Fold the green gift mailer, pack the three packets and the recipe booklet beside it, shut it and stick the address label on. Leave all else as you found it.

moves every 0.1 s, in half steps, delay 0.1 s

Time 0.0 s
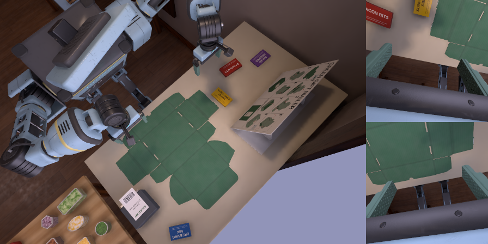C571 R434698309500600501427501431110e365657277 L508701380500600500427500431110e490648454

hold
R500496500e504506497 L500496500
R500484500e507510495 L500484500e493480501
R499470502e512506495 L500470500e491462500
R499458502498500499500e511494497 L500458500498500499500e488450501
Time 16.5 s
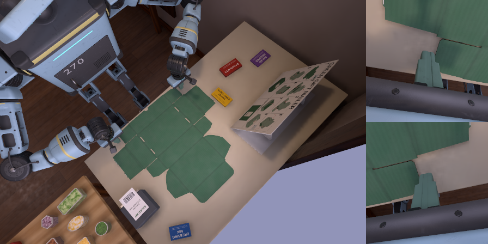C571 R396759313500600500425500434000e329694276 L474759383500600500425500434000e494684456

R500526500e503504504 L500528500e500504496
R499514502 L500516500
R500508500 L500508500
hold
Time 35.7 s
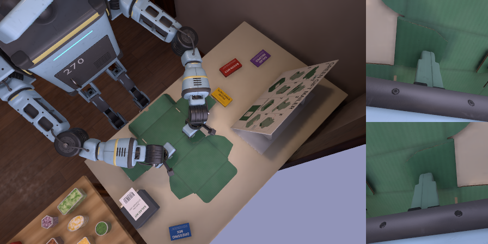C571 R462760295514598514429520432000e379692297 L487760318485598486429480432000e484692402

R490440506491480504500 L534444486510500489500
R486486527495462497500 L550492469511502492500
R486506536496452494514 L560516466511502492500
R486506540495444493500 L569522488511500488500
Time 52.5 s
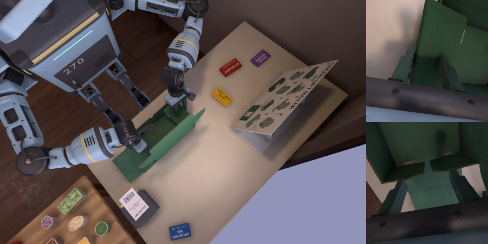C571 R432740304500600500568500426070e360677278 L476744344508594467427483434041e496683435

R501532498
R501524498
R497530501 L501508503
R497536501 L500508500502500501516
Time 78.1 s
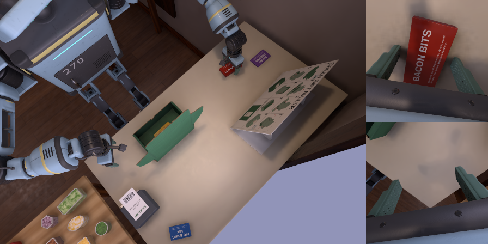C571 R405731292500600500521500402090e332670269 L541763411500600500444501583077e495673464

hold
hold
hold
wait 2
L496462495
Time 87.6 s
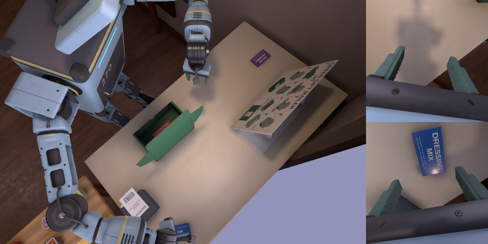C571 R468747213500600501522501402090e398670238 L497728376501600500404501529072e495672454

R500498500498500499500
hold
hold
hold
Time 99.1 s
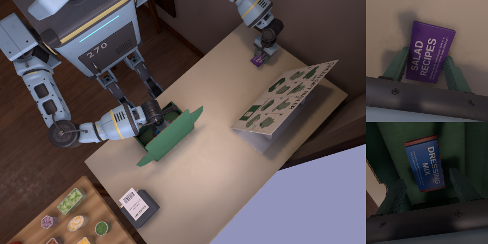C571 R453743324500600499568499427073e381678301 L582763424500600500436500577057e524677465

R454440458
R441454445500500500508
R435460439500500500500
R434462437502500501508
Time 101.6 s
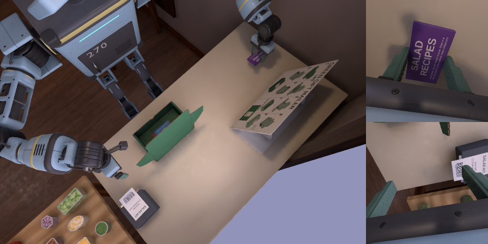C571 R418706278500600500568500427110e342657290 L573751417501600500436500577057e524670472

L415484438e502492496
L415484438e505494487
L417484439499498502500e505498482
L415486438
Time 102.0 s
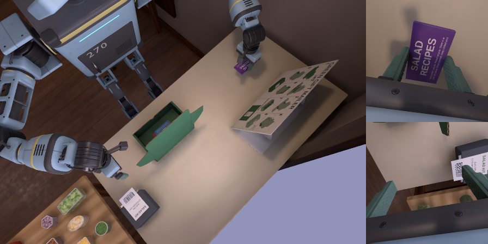C571 R418706278500600500568500427110e342657290 L554747404501600500436500576057e524669472

L417484439
L415486438
L415484438
L415484438
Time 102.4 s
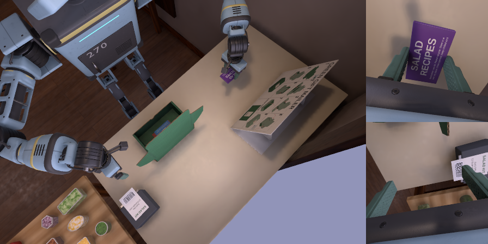C571 R418706278500600500568500427110e342657290 L536744390500600500435501576057e526670465

L417484439502498501500e505504442
L417484439501498503500e503502437
L415484438e500506435
L414486440e495510430
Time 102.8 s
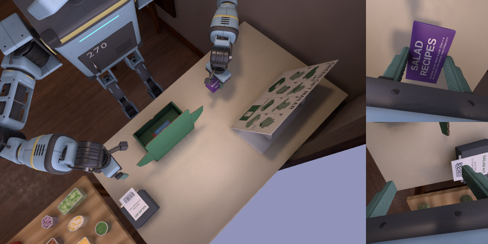C571 R418706278500600500568500427110e342657290 L517740377500600500434500575057e527671453

L417484439e492510424
L417484439e487508421
L416488436e482508417
L419492434499498502500e477508414
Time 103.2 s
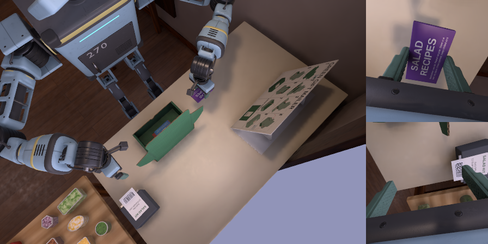C571 R418706278500600500568500427110e342657290 L498737364500600500434500575057e525674436

L419498434
L420496432
L421498430
L421502430
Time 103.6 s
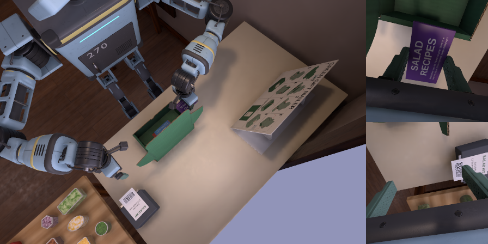C571 R418706278500600500568500427110e342658289 L481736349500600500434500575057e518676417

L423502431
L423502431e439500421
L420506432500500500500
L426512439
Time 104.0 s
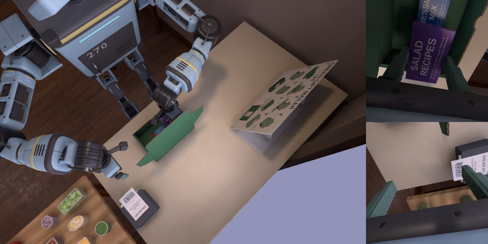C571 R418706278500600500568500427110e342658289 L463736333500600500434500575057e506677398

L453512465
hold
hold
hold
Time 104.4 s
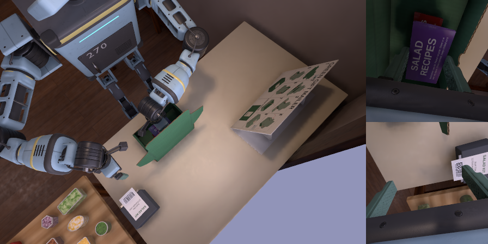C571 R418706278500600500568500427110e342658290 L453738325500600500434500575057e496679389

hold
hold
L502524496
L504550493
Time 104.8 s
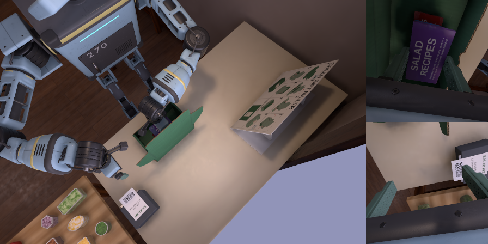C571 R418706278500600500568500427110e342658290 L453738325500600500434500575057e496679389

L505560491
L505554491
L502534496
L501512498
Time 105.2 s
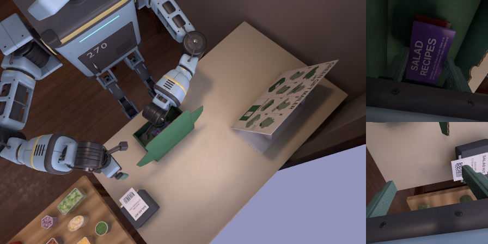C571 R418706278500600500568500427110e342658290 L454750323500600500434500575057e493684389

L500504500
L499506502500500500516
hold
hold
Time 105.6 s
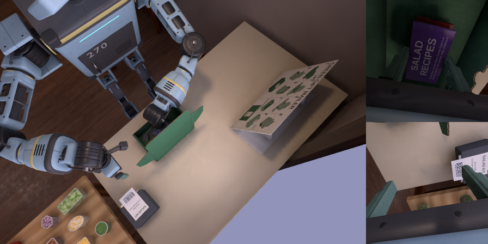C571 R418706278500600500568500427110e342657290 L454751323500600500434500575059e493685389

hold
L502492501
L504458505
L508424511500500500504e527458505
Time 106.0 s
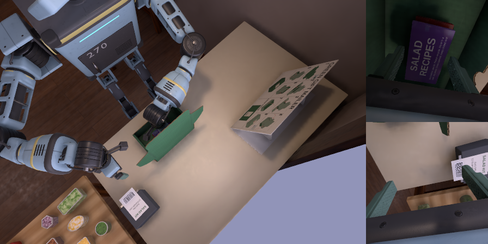C571 R418706278500600500568500427110e342658290 L454751323500600500434500575073e493685389

L519420523e539454516
L535434536500500500511
L552448547
L565456554502500501507
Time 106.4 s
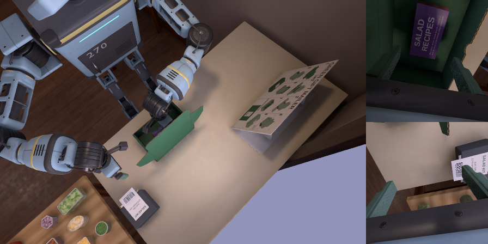C571 R418706278500600500568500427110e342658290 L459736328500600499434501575085e501677393

L567464557
L566464559500500500507
L566464559e549474570
L568462560500500500507e545472570
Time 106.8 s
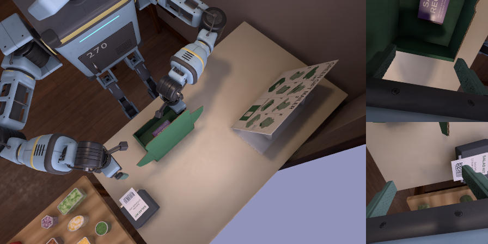C571 R418706278500600500568500427110e342658290 L473727341500600499434500575099e514673407

L569462558e538474571
L568464555503500499504
L568458542
L569456527
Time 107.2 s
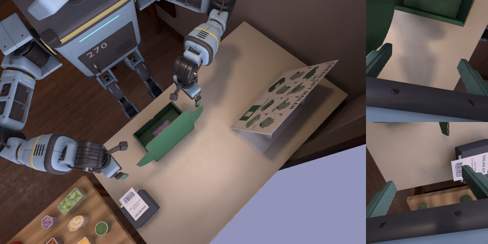C571 R418706278500600500568500427110e342657290 L488718354500600499434500575110e522667423

L571448505
L568446490
L540468492
L513490496
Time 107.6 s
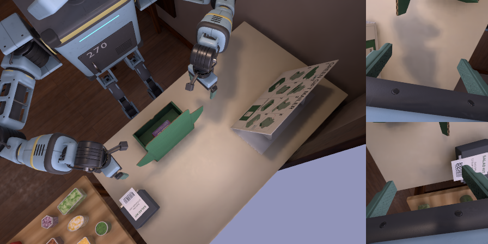C571 R418706278500600500568500427110e342657290 L503707356500600500434500575110e525662430

hold
hold
R544498493
R587496489
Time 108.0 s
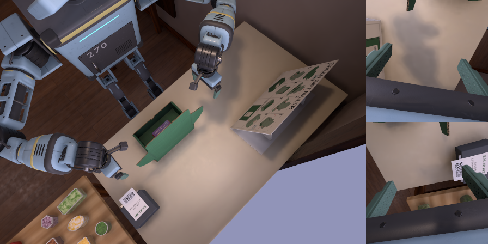C571 R418706278500600500568500427110e342657290 L505706356500600500434500575110e525661430

R604494491499502502500e604488508
R602494494e604486516
R596494507e597492521
R590498522e590496526
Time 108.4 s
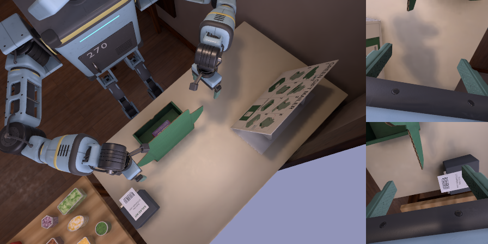C571 R439705276499600500567501426110e363656291 L505706356500600500434500575110e525661430

R585502539
R582502556
R579506565
R569506567499500497500
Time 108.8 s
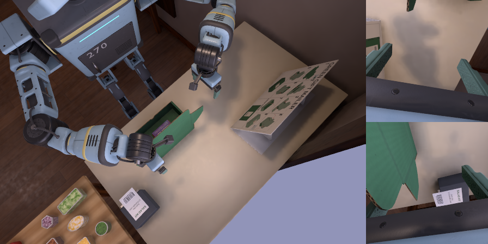C571 R457705284499600500568501426110e382656298 L505706355500600500434500575110e525661430

R531512559
R489518548497500496500e473504486
R466516541493500492500
R462514539488500489500
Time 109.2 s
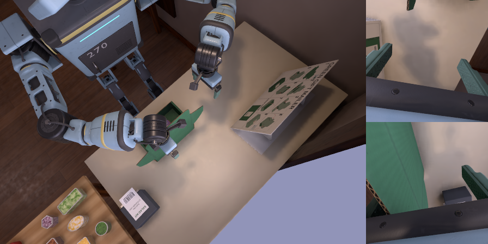C571 R465708297501600499567499426110e387657300 L505706356500600500434500575110e525661430

R466524536485500486500
R470536532480500483500
R477546522476500481500
R487554511474500480500
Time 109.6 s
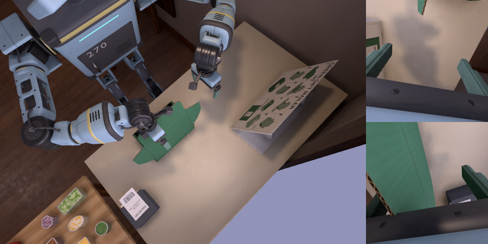C571 R457709306513598487566482427110e375658295 L504706356500600500434500575110e525661430

R498554499473500479500
R506542492472498476500
R511532488470498475500
R515530483470500475500
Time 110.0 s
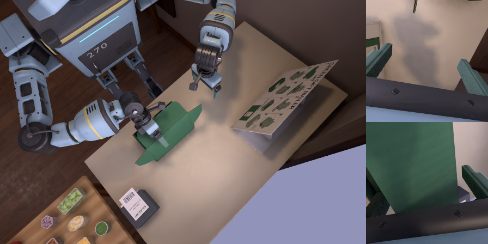C571 R456719307529591469561458433110e369663293 L505706355500600500434500575110e525661430

R521526477473500475500
R519520476475500478500e499520502
R505506491493500496500e502498501
R492492507513500514500
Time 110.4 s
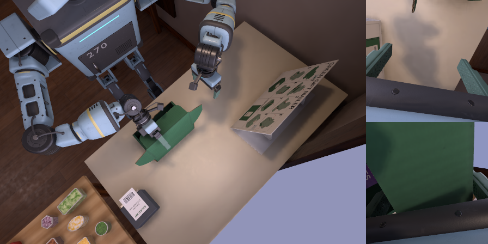C571 R459724303544576452551435443110e368669293 L505706356500600500434500575110e525661430

R486482513522500523500
R486482515526500524500 L500504496499500502485
R490476511526500524500 L501510471490500511500
R493476505526502524500 L502518447481500519473
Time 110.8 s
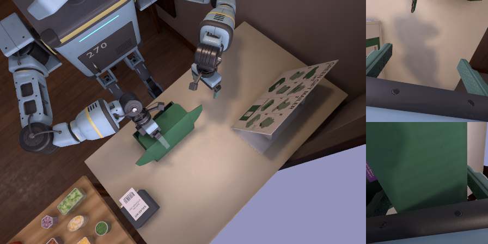C571 R457721306533587464559451435110e369664293 L505706355500600500434500575103e525661430

R498474499527502523500 L501524437478500525500
R501472494527500523494 L494524436478500525465
R492476480526498516500 L479528440476500524500e494530490
R479482467525498508486 L468530448477500522500e494530495
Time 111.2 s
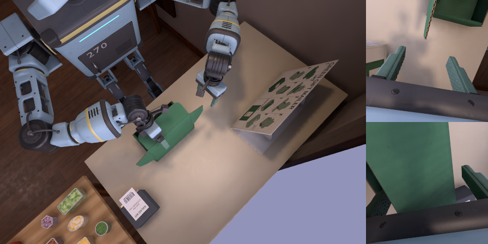C571 R456715306516597483565477428104e373660294 L504711343482597485434499575061e524667427

R459492448525500499500 L477522470486498513500
R448498435524500492480e426508482 L491506491
R445506431526498489500 L498500499499500502500
R450508436528498485470
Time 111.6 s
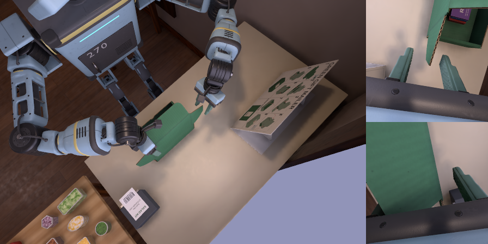C571 R448712295515599502566491426075e363661291 L500715335472593475433500575045e523672426

R457514440529498483500
R465516446526498484500
R481512468516500490500
hold
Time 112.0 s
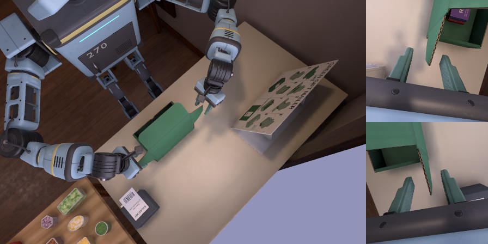C571 R439714282526594523567499426045e350667290 L500715335472593475434500575045e523672426

R500500500
R500500500
hold
hold
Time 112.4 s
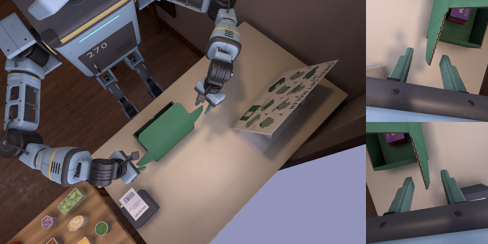C571 R438715281528593525567500426045e349667290 L500715336472593475434500575045e523672426

hold
R503500499
hold
hold
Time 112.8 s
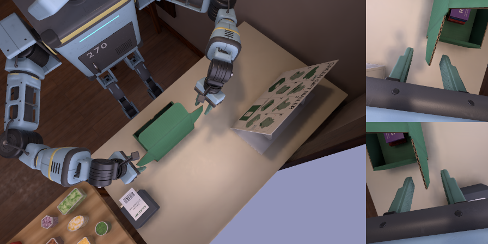C571 R438715280528593525567500426045e349667290 L500715335472593475434500575045e523672426

hold
R500500500500498500460 L500500500500500500460
R500500500500498500460 L500500500500500500460
R500500500500500500463 L500500500500500500460
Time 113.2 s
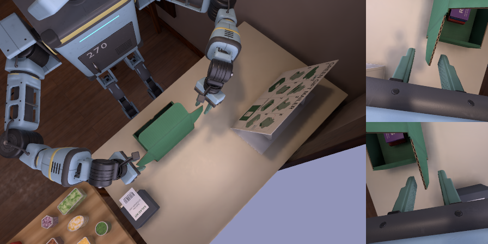C571 R439715280528593525567500426037e350667290 L500715335472593475434500575040e523672426

hold
hold
hold
R498500504500508500500 L496500503500492500500
